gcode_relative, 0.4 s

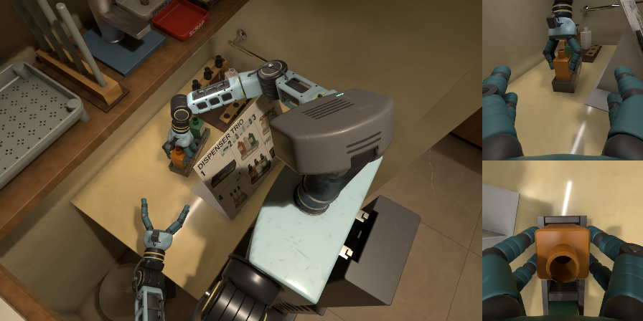R 511 -101 91, -5 30 -95, 99 17 1, 46, tips 19 -31 131, 19 31 131, -19 31 131, -19 -31 131. L 408 98 164, 44 -90 -7, -89 -43 -13, 112, tips 19 66 131, 19 -66 131, -19 -66 131, -19 66 131. Base. Camera 85 240 1099, 20 -40 -90, -85 -52 4

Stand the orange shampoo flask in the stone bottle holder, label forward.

T1 G91 G1 X-0.2 Y0.2 Z26.9 A0.0 B0.0 C-0.2 S61.9
T1 M100 (thumb) 0.0 -9.2 0.2
T1 M100 (index) 0.0 10.0 0.2
T1 M100 (middle) 0.0 10.4 0.3
T1 M100 (ring) 0.0 -9.5 0.2
